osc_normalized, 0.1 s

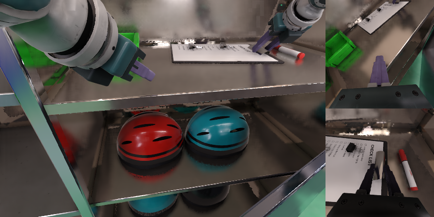R 216 -712 864, 43 -61 -67, -82 -57 0, 30. L 346 -293 880, 18 -80 -57, -96 -1 -28, 0. Head -54 33. Camera 152 -72 995, 49 -68 -55, -81 -58 0

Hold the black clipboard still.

[-0.015, 0.070, 0.003, -0.001, 0.000, 0.006, 0.50, 0.000, 0.000, 0.000, 0.000, 0.000, 0.000, 1.00, 0.000, 0.000]
